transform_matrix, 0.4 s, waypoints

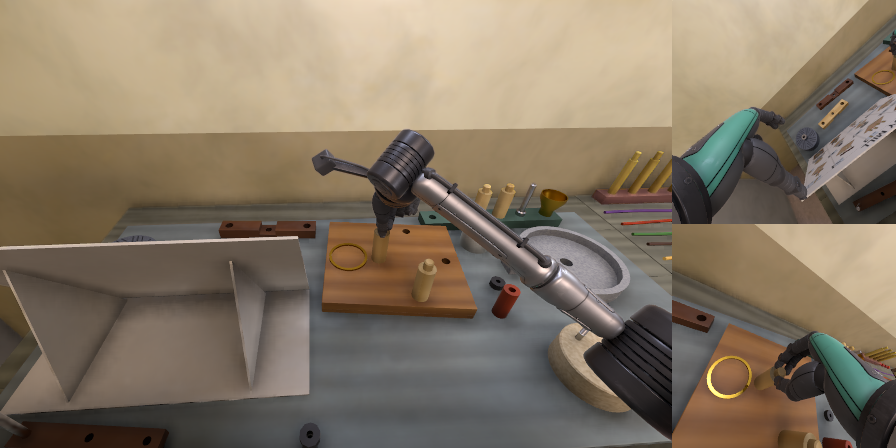R 593 -128 122, 7 0 -100, 93 -35 6, 7, tips 15 36 124, 24 60 126, 6 57 124, -11 43 56, -22 42 51. L 442 350 415, 0 0 -100, -99 17 0, 96, tips 15 12 123, 24 -105 124, 6 -106 125, -10 -40 66, -21 -39 60. Base. Head -4 29. Camera 162 -6 475, 78 -6 -62, -7 -100 1
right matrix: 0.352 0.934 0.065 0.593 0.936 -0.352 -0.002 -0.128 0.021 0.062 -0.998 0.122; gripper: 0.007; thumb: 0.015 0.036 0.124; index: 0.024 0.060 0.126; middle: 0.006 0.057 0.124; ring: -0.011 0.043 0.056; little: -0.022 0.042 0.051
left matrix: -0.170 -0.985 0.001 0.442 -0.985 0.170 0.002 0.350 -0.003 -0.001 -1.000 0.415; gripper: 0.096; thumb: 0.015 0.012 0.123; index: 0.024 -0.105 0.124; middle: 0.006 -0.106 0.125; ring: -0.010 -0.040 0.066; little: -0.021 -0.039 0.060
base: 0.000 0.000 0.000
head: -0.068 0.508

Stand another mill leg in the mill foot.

right matrix: 0.352 0.934 0.065 0.593 0.936 -0.353 -0.002 -0.129 0.021 0.062 -0.998 0.134; gripper: 0.013; thumb: 0.014 0.032 0.124; index: 0.024 0.063 0.126; middle: 0.006 0.061 0.124; ring: -0.011 0.043 0.055; little: -0.021 0.041 0.051
left matrix: -0.170 -0.985 0.001 0.442 -0.985 0.170 0.002 0.350 -0.003 -0.001 -1.000 0.414; index: 0.023 -0.106 0.124; ring: -0.010 -0.041 0.067; little: -0.020 -0.038 0.060
head: -0.068 0.510
